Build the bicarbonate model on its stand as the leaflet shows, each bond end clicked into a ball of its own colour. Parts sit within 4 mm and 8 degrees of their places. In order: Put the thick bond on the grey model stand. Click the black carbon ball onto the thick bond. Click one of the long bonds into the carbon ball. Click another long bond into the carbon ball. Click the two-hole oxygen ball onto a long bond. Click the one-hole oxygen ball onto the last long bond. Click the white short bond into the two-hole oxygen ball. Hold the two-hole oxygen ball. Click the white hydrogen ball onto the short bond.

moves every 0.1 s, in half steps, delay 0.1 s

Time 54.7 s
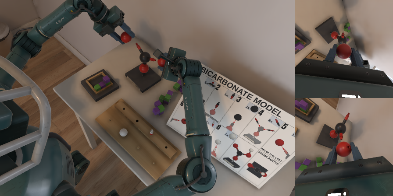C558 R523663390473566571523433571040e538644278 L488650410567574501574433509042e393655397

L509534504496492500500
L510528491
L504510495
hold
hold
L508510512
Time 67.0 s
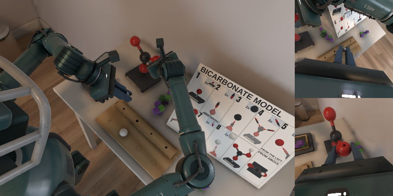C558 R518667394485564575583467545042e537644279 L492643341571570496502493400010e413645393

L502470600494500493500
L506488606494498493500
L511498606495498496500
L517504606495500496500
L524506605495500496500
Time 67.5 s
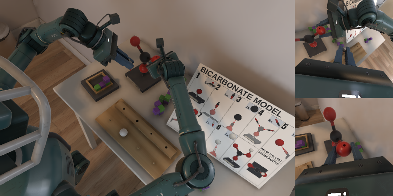C558 R518667394485564575583467545042e537644279 L495639369574567492501487401010e400651396

L535510601496498494500
L545516592498498495500
L554532578497498497500
L559544563
L542552534
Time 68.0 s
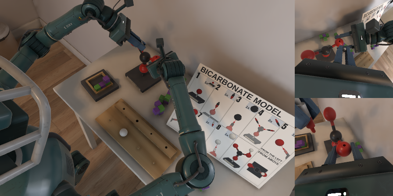C558 R518667394485564575583467545042e537644279 L507645393576564490501483401010e404655395

L518550509
L503530497
hold
hold
hold
L512496498
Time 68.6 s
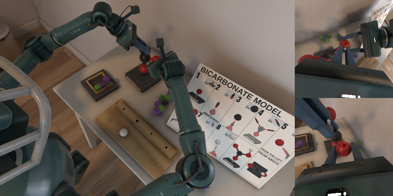C558 R518667394485564575583467545042e537644279 L509652394576564491502484401010e404658394

L523492496
L531490498503500499500
L531490498
L527494498
L519498497
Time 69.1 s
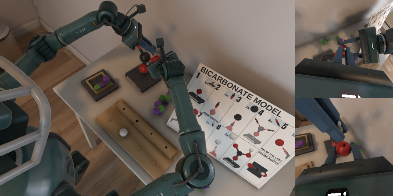C558 R518667394485564575583467545042e537644279 L516650393577564491501485401010e411656393

L510502497
L504506500
L503508499
L501510498
R500498500 L501510498
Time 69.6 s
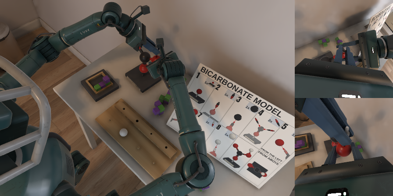C558 R518667394485564575583467545042e537644279 L518651393577563491501485401010e411656393

R500496500 L501512498
R499494502 L503514499499502502500
R499492502 L503518497498502504500
R497490501 L503520497
R497486501 L502520496
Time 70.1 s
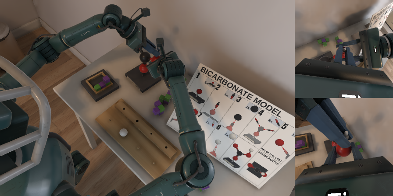C558 R518667394485565575583468545042e537643280 L518653392577564491501485401010e411657393

R497484501 L502524496
R497482503502500501500 L504526495
hold
hold
R497490501e502490496 L502514496
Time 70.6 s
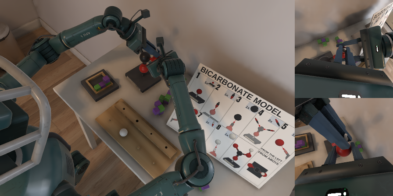C558 R518667394485566574583468545042e537643280 L518654392577563491501485401010e411658393

R498496499 L502506496
R501500498 L501502498
R501506498 L501496498
hold
hold
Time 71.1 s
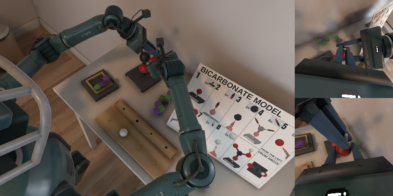C558 R518667394485564575583468545042e537642279 L518654392576565491501484401010e412657392

hold
R501506498
R502510496
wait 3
R501508498 L499496502
R501504498 L500500500501500498524
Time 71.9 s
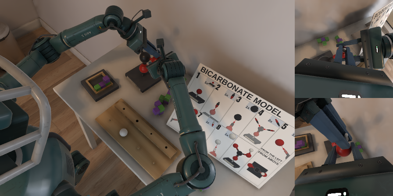C558 R518667394485564575584468544042e538643279 L518654392576565490501484401010e412657392

hold
hold
R500504500
hold
hold
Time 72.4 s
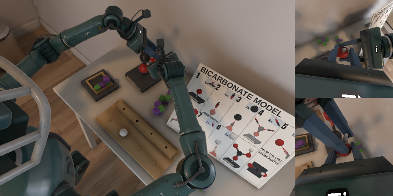C558 R518667394485564575584468544042e538643279 L518654392576564491501485401034e412657392

hold
hold
L488484504
L475466507
L461446506
L451442497499500502518
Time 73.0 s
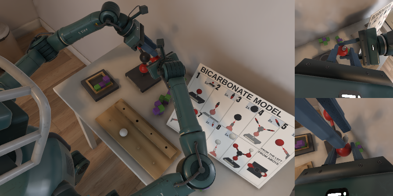C558 R518667394485564575584468544042e538643279 L513648393576564491501485401034e409655394

L449474466502504505500
L451514435505506509500
L456544417506508511500
L460552412506508511500
L464556409506508511500
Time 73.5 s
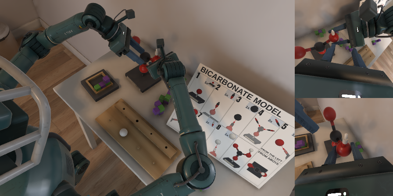C558 R518667394485564575584468544042e538643279 L501651377571570490497489401052e401656395

L463556411506508511500
L463556411506510511500
L463554411506510511500
L463556411506508511500
L464554414507508509500
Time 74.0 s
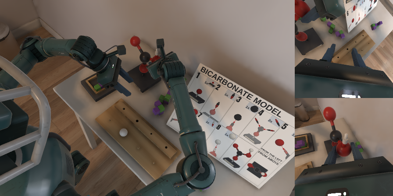C558 R518667394485564575584468544042e538643279 L491666353563577490491495401052e401660395

L464554414507508509500
L468556415506508511500
L476566427504508510500
L487574443503506508500
L501568466
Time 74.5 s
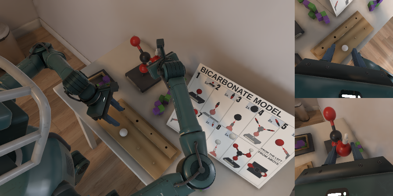C558 R518667394485564575584468544042e538643279 L484683332556583491484500401052e409666391

L510554487
L507530499
hold
L502500501
hold
L502502501
L504514502
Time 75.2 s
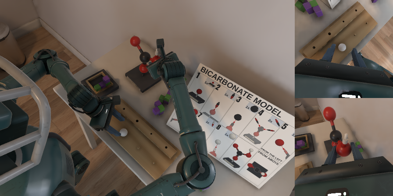C558 R518667394485564575584468544042e538643279 L485691331555583491484500401052e409671390

L507530503
L511542500
L513546499
L512538498
L509528499
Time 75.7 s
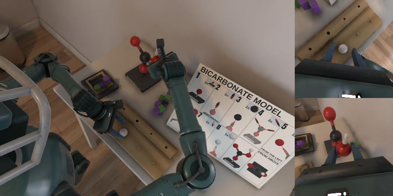C558 R518667394485564575584468544042e538643279 L488700331555583491484500401052e408676388

L505522498
L505518498
L504510500
hold
hold
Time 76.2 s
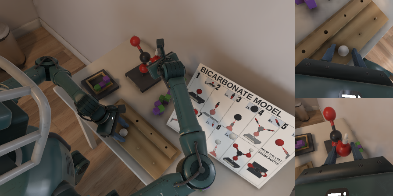C558 R518667394485564575584468544042e538643279 L489704330555583491484500401052e408678387

L500500500500502500460
L500500500500502500460
L499500502500500500460
L499500502500500500460
L500500500500500500467
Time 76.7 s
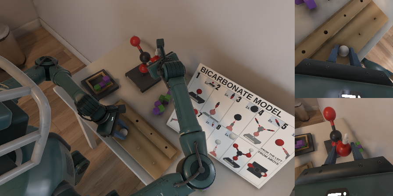C558 R518667394485564575584468544042e538643279 L489704330555583491483500401031e407678387

hold
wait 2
L500484500
L500466500
L500444500
L501426503
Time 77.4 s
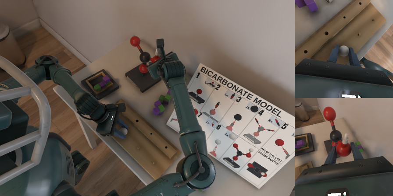C558 R518667394485564575584468544042e538643279 L489699330555583491483500401030e410675388

L502410505
L504402510
L506398517498500499500
L508398523499502497500
L508400527499502497500
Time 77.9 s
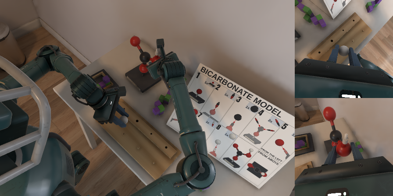C558 R518667394485564575584468544042e538643279 L490674333556583490483499401030e415660390

L509398530498502499500
L511398531496502498500
L510398528497502497500
L510400528
L509400530499502497500
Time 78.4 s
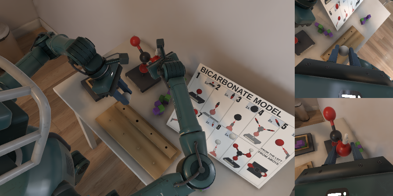C558 R518667394485564575584468544042e538643279 L492647340557581487481498402030e418645391

L510402534499502497500
L512404539497502497500
L516412550497502497500
L520420562497504497500
L521436576496504494500
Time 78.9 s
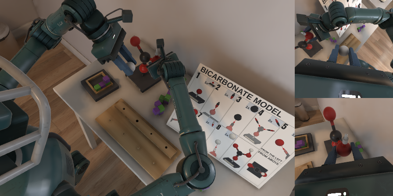C558 R518667394485564575584468544042e538643279 L495621351558580484478496403030e420631389

L525450588496504494500
L526470595496504494500
L529484598496504494500
L528498600496504494500
L528510600496506494500
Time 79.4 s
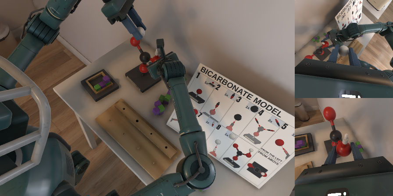C558 R518667394485564575584468544042e538643279 L502611375561576477473492404030e420627387

L526528595496506494500
L524546585496504494500
L517570559497502497500
L511592532497502497500
L504602510
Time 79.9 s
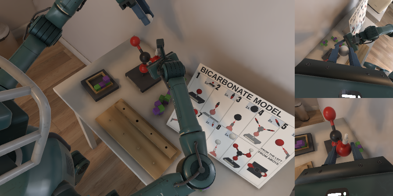C558 R518667394485564575584468544042e538643279 L508623396563572471468490406030e420635389

L503598499498502499500
L502580494
L502560496
L501530498
L500510500
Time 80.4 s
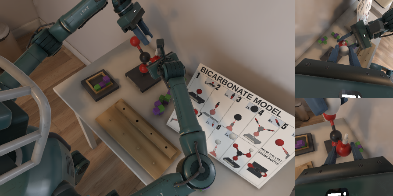C558 R518667394485564575584468544042e538643279 L508644396563571470467489406030e415648392

hold
hold
L512500496
L525498491502500501500
L533496488
L533496488502500501500
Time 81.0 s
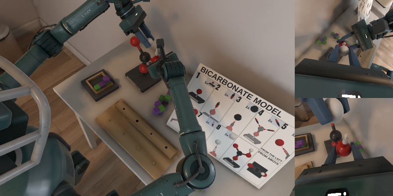C558 R518667394485564575584468544042e538643279 L512644395563572470467490406030e419646390

L528500490
L521504491
L510506496e510506496
L503508499e505508498
L500510500e497508501
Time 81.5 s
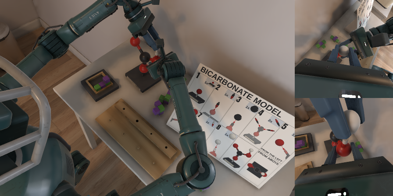C558 R518667394485564575584468544042e538643279 L517644393563572470467490406030e423646389

L501508498e497506501
L501512498e500510500
L502512501498500499500
L500514500496500498500
R500500500 L500514500497500497500
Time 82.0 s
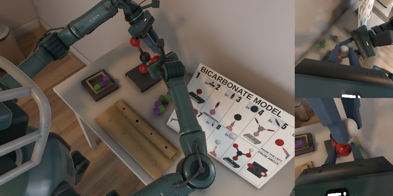C558 R518667394485564575584468544042e538643279 L518647392563572470467489406030e422649389

R499496502 L501514498
R497490503 L501514498
R497484503 L503520499
R496480505 L503524497
R496478505 L503524497498500504500
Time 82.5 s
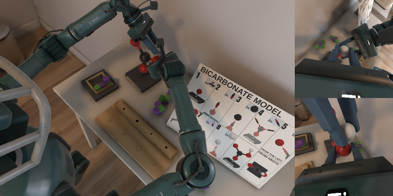C558 R518667394485566574584468545042e537642280 L518649392565569469467490406030e421651389

hold
hold
R497488503 L503512499
R497496501 L500504500
R500502500 L500498500
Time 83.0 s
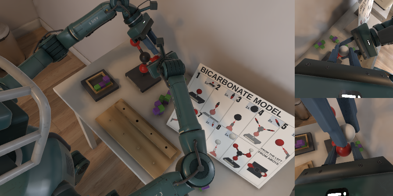C558 R518667394485565574584468545042e537642279 L517649392564570469467489406030e421650389

R501506498 L500492500
R501508498
hold
L499492502
hold
hold
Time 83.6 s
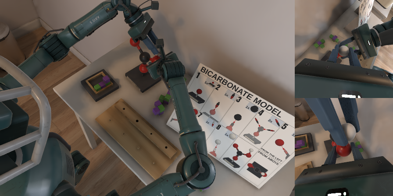C558 R518667394485564575583467544042e538643279 L517649392563571469467488406030e422650389

R500504500 L500494500
R500502500498500499522 L500498500501500498521
hold
hold
hold
hold
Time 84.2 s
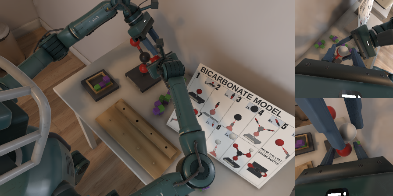C558 R518668394485565575583468545064e538643279 L517648392564571469467489406051e422650389

hold
hold
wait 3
R500496500
hold
R499496502
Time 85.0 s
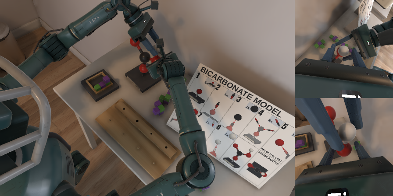C558 R518667394485565575583468545064e538643279 L517648392564571469467489406051e422650389

hold
hold
R502498496 L499496502
R502488484 L491482505
R506474470 L480464511
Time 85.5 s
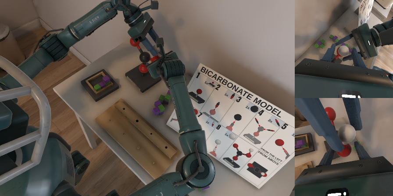C558 R518666393485565575583468545064e538642278 L517648393564571469467489406051e422649389

R507460451 L469444518
R506452438 L461432521
R496448425 L464434520
R488452419 L472450517
R487462432 L485472509
